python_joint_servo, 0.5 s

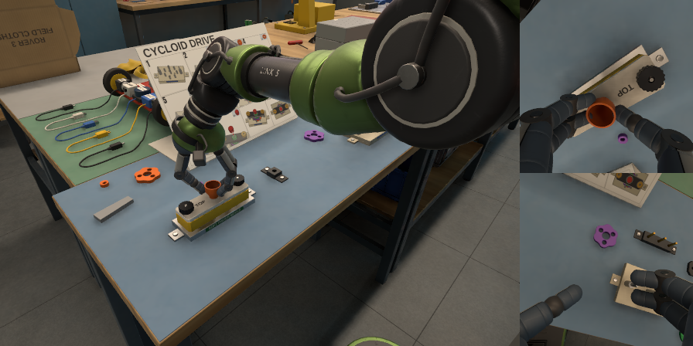R joints 30 -18 109 33 -95 37, 389 -317 132, 45 -13 -88, 21 -95 25, 49, tips 0 -34 131, 12 33 132, -12 33 132. L joints -23 9 72 -33 -65 -109, 519 84 68, -4 -7 -100, 79 61 -8, 20, tips 0 16 142, 12 -20 145, -12 -23 145. Torso joints 826. Base. Camera 151 449 449, 47 -68 -56, -83 -56 0
right.servo_j([0.532, -0.318, 1.900, 0.574, -1.654, 0.648])
right.gripper.move(0.049)
right.move_thumb(0.000, -0.034, 0.131)
right.move_index(0.012, 0.033, 0.132)
right.move_middle(-0.012, 0.033, 0.132)
left.servo_j([-0.396, 0.156, 1.263, -0.580, -1.136, -1.899])
left.gripper.move(0.020)
left.move_thumb(0.000, 0.016, 0.142)
left.move_index(0.012, -0.020, 0.145)
left.move_middle(-0.012, -0.023, 0.145)
torso.move(0.826)
base.move(0.000, 0.000, 0.000)

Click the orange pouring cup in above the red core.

right.servo_j([0.531, -0.316, 1.903, 0.574, -1.659, 0.652])
right.move_thumb(0.000, -0.033, 0.130)
left.servo_j([-0.401, 0.154, 1.257, -0.584, -1.137, -1.890])
left.gripper.move(0.005)
left.move_thumb(0.000, -0.019, 0.120)
left.move_index(0.012, 0.011, 0.131)
left.move_middle(-0.012, 0.011, 0.131)
torso.move(0.825)
